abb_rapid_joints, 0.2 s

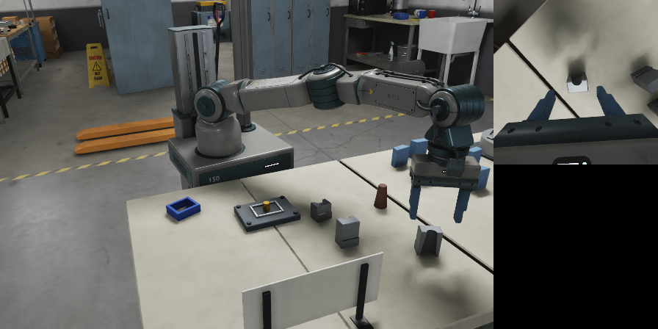R joints -35 76 -80 40 74 95 34, 733 200 96, 0 1 -100, -61 -79 -1, 72. Torso joints 495. Base. Camera 1186 -414 537, -82 37 -43, 43 90 -4
MoveAbsJ [-35.4,75.9,-79.8,39.5,73.6,94.5,33.9], vmax, fine, tool0;
g_MoveTo 72.4;
Set_torso [495.0];
Set_base [0.0,0.0,0.0];

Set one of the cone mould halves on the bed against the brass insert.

MoveAbsJ [-36.2,76.4,-79.4,41.7,73.5,93.3,32.1], vmax, fine, tool0;
